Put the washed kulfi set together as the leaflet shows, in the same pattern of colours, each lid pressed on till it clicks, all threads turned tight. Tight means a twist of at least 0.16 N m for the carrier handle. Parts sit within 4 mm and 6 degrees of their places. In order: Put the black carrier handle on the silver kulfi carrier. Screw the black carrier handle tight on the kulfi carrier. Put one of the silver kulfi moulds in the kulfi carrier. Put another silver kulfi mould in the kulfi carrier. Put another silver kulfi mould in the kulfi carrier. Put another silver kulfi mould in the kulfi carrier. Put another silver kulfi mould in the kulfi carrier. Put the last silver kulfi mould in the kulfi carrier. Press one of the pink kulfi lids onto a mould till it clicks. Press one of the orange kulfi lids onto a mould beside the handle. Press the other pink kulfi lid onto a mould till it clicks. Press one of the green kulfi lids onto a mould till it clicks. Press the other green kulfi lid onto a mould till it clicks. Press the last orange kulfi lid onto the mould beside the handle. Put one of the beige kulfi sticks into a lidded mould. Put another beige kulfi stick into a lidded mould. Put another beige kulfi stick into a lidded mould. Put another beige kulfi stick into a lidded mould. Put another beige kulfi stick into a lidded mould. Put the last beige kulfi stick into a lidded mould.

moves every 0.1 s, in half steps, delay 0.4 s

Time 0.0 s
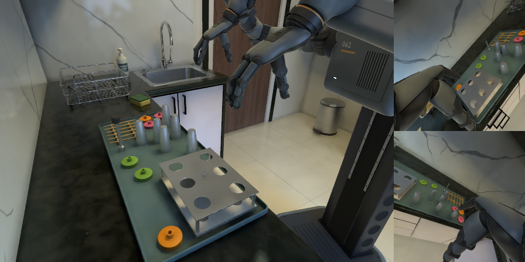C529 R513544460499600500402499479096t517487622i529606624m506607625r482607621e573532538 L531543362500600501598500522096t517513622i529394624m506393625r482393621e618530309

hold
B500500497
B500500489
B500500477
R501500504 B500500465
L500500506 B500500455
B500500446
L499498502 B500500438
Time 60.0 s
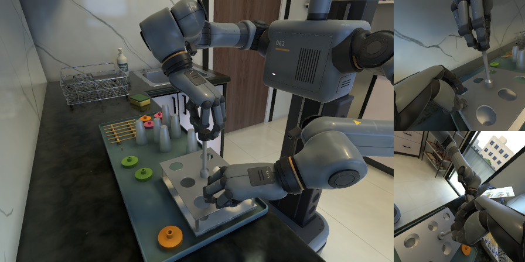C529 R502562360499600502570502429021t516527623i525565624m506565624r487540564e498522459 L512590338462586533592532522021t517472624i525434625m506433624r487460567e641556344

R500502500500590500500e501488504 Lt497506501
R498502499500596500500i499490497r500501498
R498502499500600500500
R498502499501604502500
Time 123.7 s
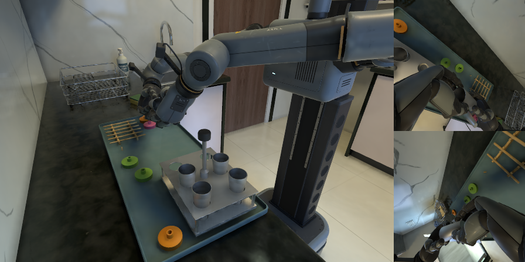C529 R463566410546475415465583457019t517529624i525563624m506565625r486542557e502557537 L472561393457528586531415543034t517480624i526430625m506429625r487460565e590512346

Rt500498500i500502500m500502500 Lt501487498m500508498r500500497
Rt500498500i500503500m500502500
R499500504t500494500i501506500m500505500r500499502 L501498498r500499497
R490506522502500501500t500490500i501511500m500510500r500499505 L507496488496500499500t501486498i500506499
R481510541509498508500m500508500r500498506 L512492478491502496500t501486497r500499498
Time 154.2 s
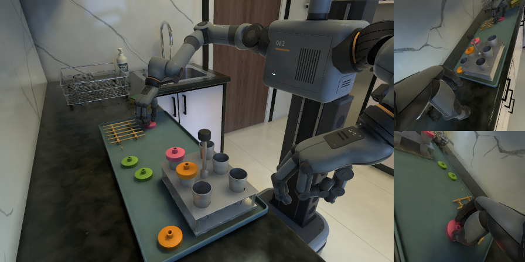C529 R448601454498600500449499414018t517528623i525565624m506561624r487540567e506529549 L545571319500600501600500490054t517489624i527418625m506418624r487460567e650503347

Rt500504500i499494500m500501500
Rt501500500i499494500
Ri500495500
Rt500499500i499494500
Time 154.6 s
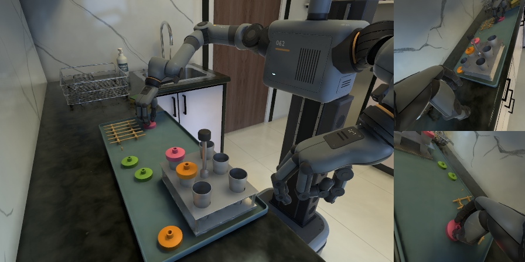C529 R448601454498600500449499414011t517531624i525561625m506556625r487540567e506529549 L545571319500600501600500490054t517489624i527418625m506418624r487460567e650503347

R500500500t500505499i500498499m500497499
Rt500510498i500497498m500495498r500500497
R501498502
R500498500t501508498r500500497
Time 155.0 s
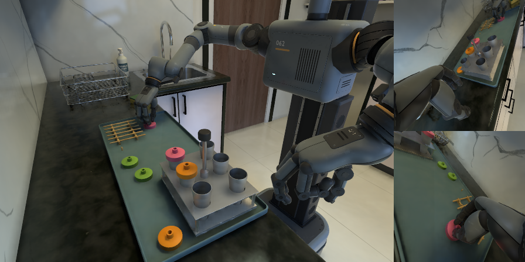C529 R448601454498600500449499414008t517532624i524555625m506558625r487540567e506529549 L545571319500600501600500490054t517489624i527418625m506418624r487460567e650503347

Rr500500497
Rr500500497
Rr500500497
hold
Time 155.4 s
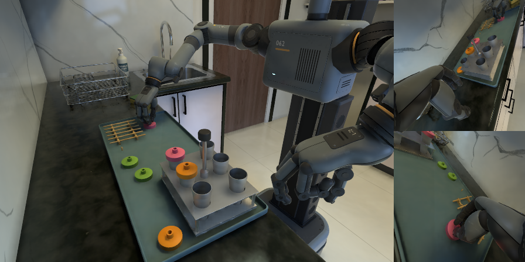C529 R448601454498600500449499414005t516534624i524555624m506557625r487540564e506529549 L545571319500600501600500490054t517489624i527418625m506418624r487460567e650503347

R502496499i500496499r500501498
R512478490r500501498
R527456478500498500500t500507498r500501498
R552444456r500501498
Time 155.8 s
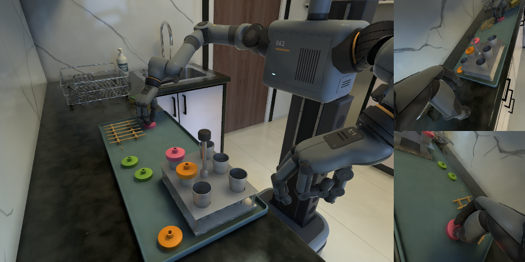C529 R448601454498600500449499414005t517534623i524555624m506557625r487540561e506529549 L545571319500600501600500490054t517489624i527418625m506418624r487460567e650503347

R573442437500496500500
R581444429500494500500t501508498m500495498r500501499
R580446425t501509498r500501499e475514472
R581448420500496500500
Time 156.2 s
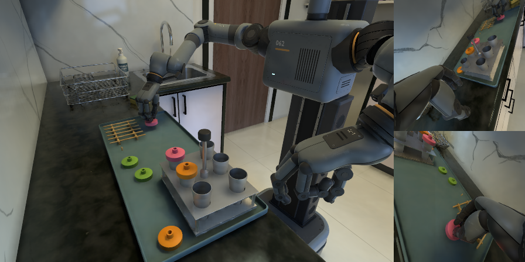C529 R452594451498600500450499413005t517534623i524555625m506557625r487541558e506527549 L545571319500600501600500490054t517489624i527418625m506418624r487460567e650503347

R581450418499494498500i500496498
R578454417499494498500t501509497
R575456414
R573458408500496500500
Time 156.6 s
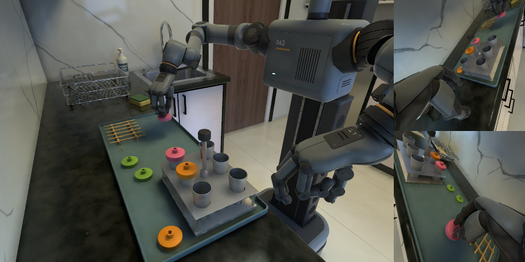C529 R469582435498600500452499412005t516534624i524555625m506557625r486542557e503528546 L545571319500600501600500490054t517489624i527418625m506418624r487460567e650503347

R571458407500494500500e462518390
R567462406500494500500e471504384
R565464402498496501500
R562468399498496501500
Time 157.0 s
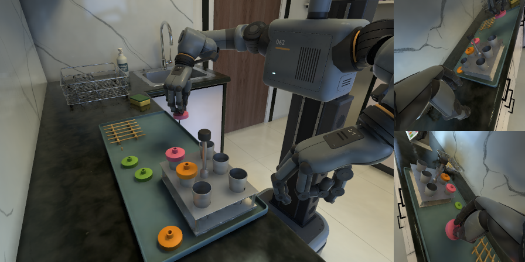C529 R486573416498600500455499411005t517535623i524555624m506557625r486543557e494536531 L545571319500600501600500490054t517489624i527418625m506418624r487460567e650502347

R559472395500494500500
R554476393
R554482391498496501500
R549494388498496501500
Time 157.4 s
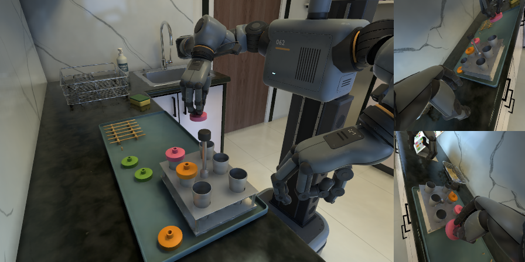C529 R501564394498600499458499409005t517535623i524555624m506557625r486543557e487539506 L545571319500600501600500490054t517489624i527418625m506418624r487460567e650502347

R545508389498496501500e538486402
R539534397496496499500
R531554414496496499500
R516564447498496501500
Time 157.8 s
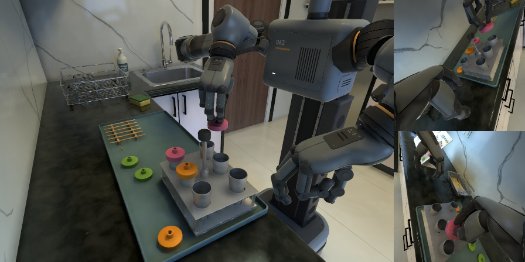C529 R512560371498600500461500408005t517535623i524555624m506557625r486543557e489537478 L545571319500600501600500490054t517489624i527418625m506418624r487460567e650502347

R504558478
R497536497
R499512502498500499500
R498500501
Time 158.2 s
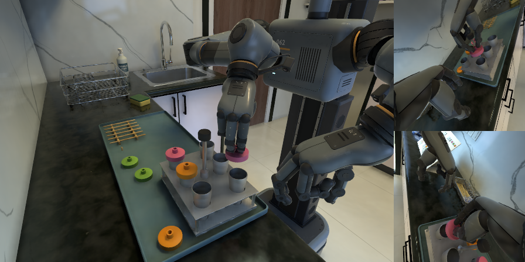C529 R521568350498600500464499407005t517535623i524555624m506557625r486543557e498536458 L545571319500600501600500490054t517489624i527418625m506418624r487460567e650502347

hold
R500500500501500502500i500496499m500494497
R505502503504500507500
R510506505508500514500
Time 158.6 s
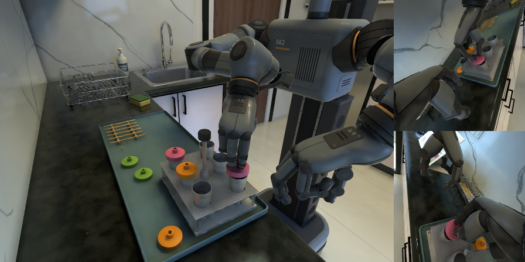C529 R520574348498600499465499406005t517535623i524555624m506557625r486543557e500540457 L545571319500600501600500490054t517489624i527418625m506418624r487460567e650502347

R507510504
R502512501
R500516500501500502500
R498520501
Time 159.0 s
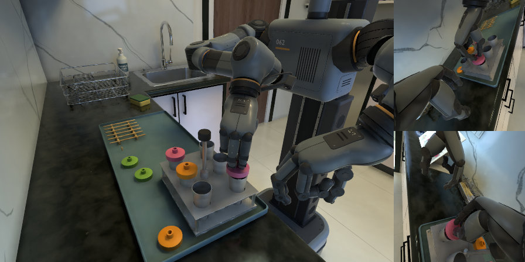C529 R521575349495600501465499406005t517535623i524555624m506556625r486543557e500540456 L545571319500600501600500490054t517489624i527418625m506418624r487460567e650502347

R501522502
R501520502
R500522500
R498530501e500504500
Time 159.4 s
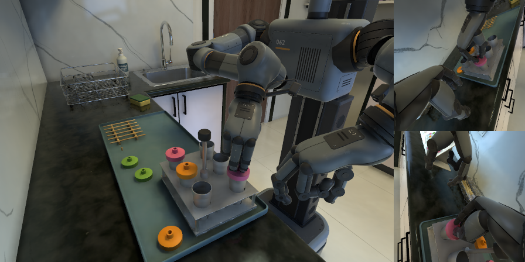C529 R521578349491600503465500406005t517535623i524555625m506556625r486543557e501539455 L545571319500600501600500490054t517489624i527418625m506418624r487460567e650502347

Re499504502
R496530501
R496530499504500499500
hold
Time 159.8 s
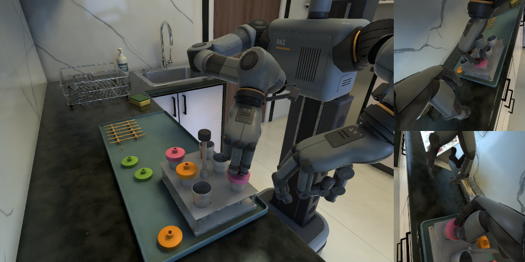C529 R522580349491600502465499406005t516534623i524554624m506556624r486543557e502541455 L546571320499600501600501490054t517489624i527418625m506418624r487460567e650502347

R494528502t501507498m500496498
R494524502t500502500i500499500m500499500
R496520501t500499500i500501500m500501500
R496514501t500499500i500502500
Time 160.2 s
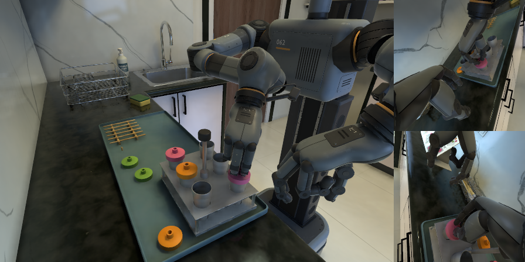C529 R522580349491600502465499406005t516534623i524554624m506556624r486543557e502541455 L546571320500600501600501490054t517489624i527418625m506418624r487460567e650503347

R496510501t500498500i500503500m500502500
R498504501t500497500i500504500m500503500
R498494501t500493500i501509501m500508500r500499502
R498470501500502500500t501487500i501515500m500513499r500499505
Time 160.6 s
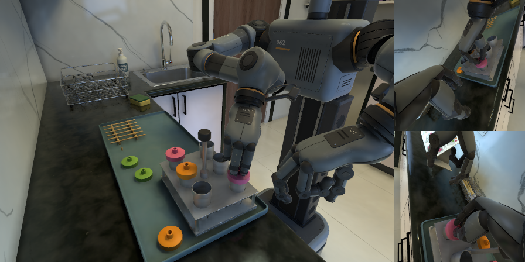C529 R522580349491600503465499406006t516533623i524554624m506557625r486543557e501540455 L546571320500600501600501490054t517489624i527418625m506418624r487460567e650503347

R495440504t501490501i501514501m500510500r500499505
R484412511499506498500t501496500i501508500r500499506
R466400520499510498500t500501500r500499505e485452513
R439414534498510499500t500502500r500499504
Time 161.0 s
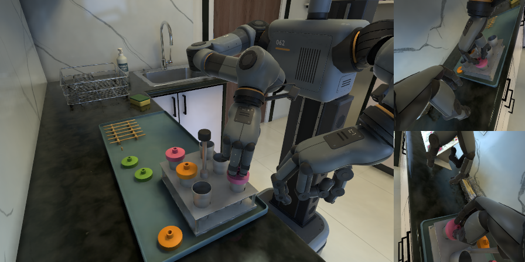C529 R521579349491600504465500406016t516529623i525560624m506563625r487542558e501540455 L545571319500600501600500490054t517489624i527418625m506418624r487460567e650503347

R416438547498510499500i500499500
R399468554499510498500r500500501
R393492556499512498500r500500501
R396514557499512498500
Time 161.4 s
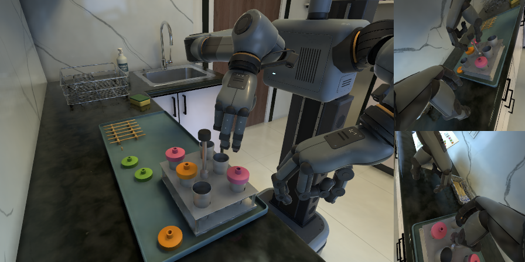C529 R518563351492600503461500408032t517522623i526571624m506570625r487541564e499533456 L545571319500600501600500490054t517489624i527418625m506418624r487460567e650503347

R396528557499510498500e474512570
R397538555499510496500
R401546554499510496500
R402554551499512498500
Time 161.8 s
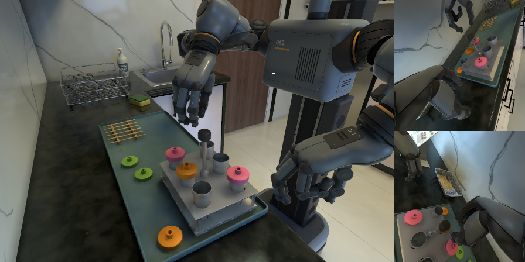C529 R495555364494600502452499412030t517523624i526570624m506570625r487540566e492531469 L545571319500600501600500490054t517489624i527418625m506418624r487460567e650503347

R406560550500512500500
R410566549498510499500
R413572546498510499500
R420580542499510498500e503526530
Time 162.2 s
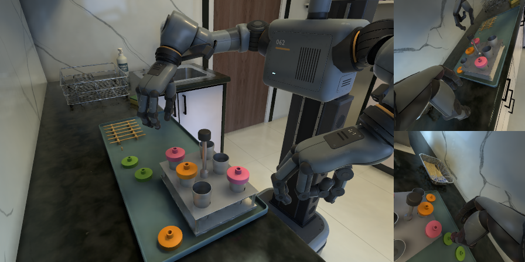C529 R473564376497600501446499416030t517523624i526570624m506570625r487540567e488535483 L545571319500600501600500490054t517489624i527418625m506418624r487460567e650502347

R433586536499510498500e504526522
R457578523498508499500e506530513
R480560510498506501500e506524507
R495532504
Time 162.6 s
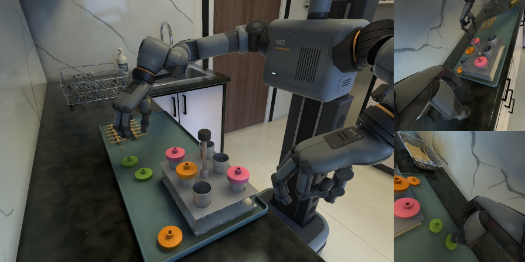C529 R453579387498600501439499420030t517523624i526570624m506570625r487540567e487542493 L545571319500600501600500490054t517489624i527418625m506418624r487460567e650502347

hold
hold
R500500500
hold
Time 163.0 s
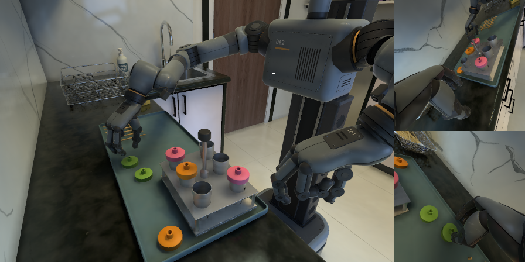C529 R445594391499600500435500424030t517523624i526570624m506570625r487540567e488547496 L545571319500600501600500490054t517489624i527418625m506418624r487460567e650502347

R500510500t500505500i500496500m500495500
R499524498500502500500
R498532499t500505500m500495500
R498530499t500504500i500496500m500495500
R500520500t500504500m500495500
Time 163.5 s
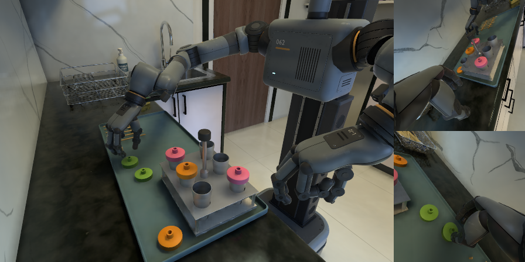C529 R445594391498600500435499424030t517523624i526570624m506570625r487540567e488548496 L545571319500600501600500490054t517489624i527418625m506418624r487460567e650502347

Rt500504500i500496500m500495500
Rt500505500i500496500m500495500
Rt500505500i500496500m500495500
Rt500505500i500496500m500495500
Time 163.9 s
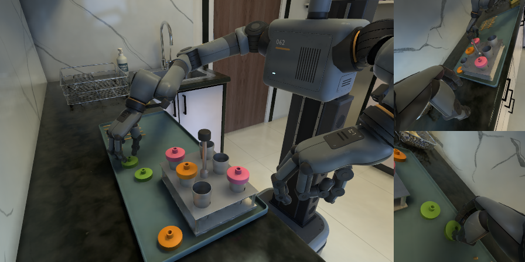C529 R445600391499600500435499424020t517529624i525565624m506565625r487540567e489550496 L545571319500600501600500490054t517489624i527418625m506418624r487460567e650502347

Rt500500499i500496501m500499500
Rt500500499i500496500
Ri500495500m500500499
Rt500502500i500498499m500498499
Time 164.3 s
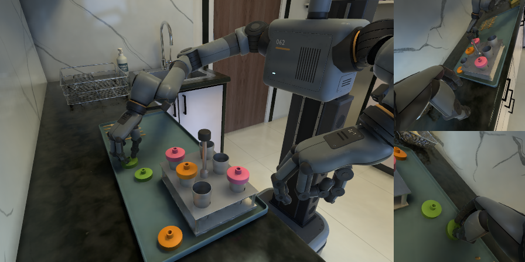C529 R445601391499600500435499424010t517534624i525561624m506559625r487540567e489551496 L545571319500600501600500490054t517489624i527418625m506418624r487460567e650502347

Rt501506499i500498499m500496499r500500499
Rt501510497i500497498m500495498r500500497
R501484498t501509497
R505456494t500507498i500497499r500500497
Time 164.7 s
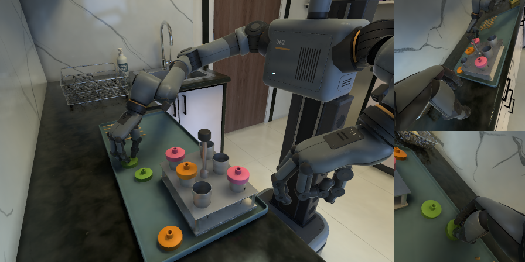C529 R445601391498600500435499424008t517533623i524556625m506558625r487540567e489551496 L545571319500600501600500490054t517489624i527418625m506418624r487460567e650502347

R518430484t500506499r500500497
R540416466r500500497
R559416445r500500497
R570428434e500470444
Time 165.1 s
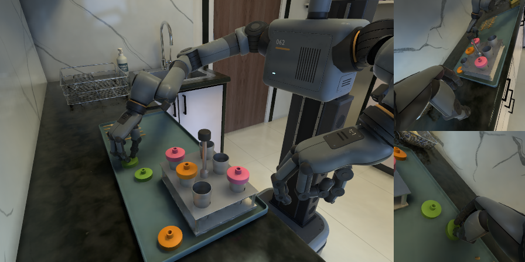C529 R445600391499600500435499424005t517535623i524556624m506557625r487540564e489550496 L545571319500600501600500490054t517489624i527418625m506418624r487460567e650502347

R578440423r500501498e506470434
R582452422e512476426
R586460421t501508497i500497499r500501498e520482424
R587466419t501506498r500501498e528484415
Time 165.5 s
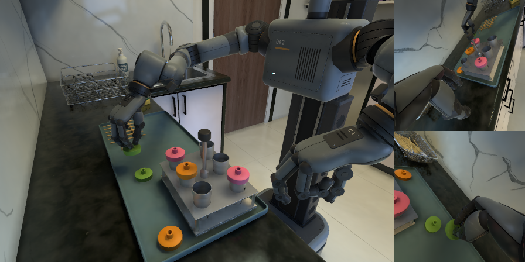C529 R452583384498600500434499425005t517534624i524556624m506557625r487540561e488545491 L545571319500600501600500490054t517489624i527418625m506418624r487460567e649502347

R588474416500498500500r500501499e534482417
R588484416e542484415
R588494416m500497499e550486415
R588504416e558486419
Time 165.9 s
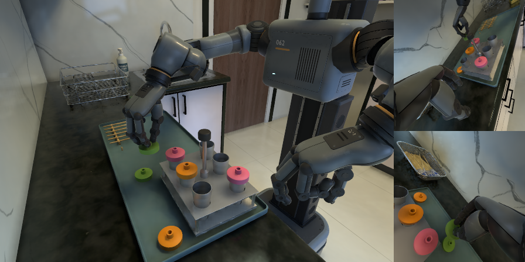C529 R470572366499600500434499425005t517535624i524556624m506557625r487541559e491539475 L545571319500600501600500490054t517489624i527418625m506418624r487460567e650503347

R572518431498500499500t500508498m500496499
R544534458t500509497i500496499m500495498r500500499
R520534482
R505518494t501507498i500497499r500501499
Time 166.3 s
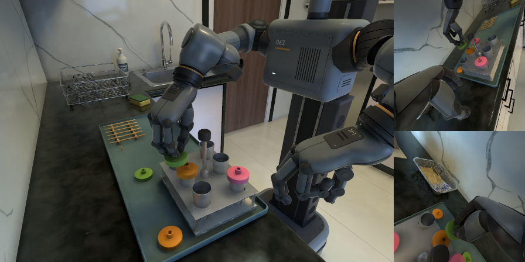C529 R489568348499600501435500424005t517535623i524556624m506557625r487542558e500536456 L545571319500600501600500490054t517489624i527418625m506418624r487460567e650503347

Rt501505499m500496498
hold
Rr500499501
Rt500507498
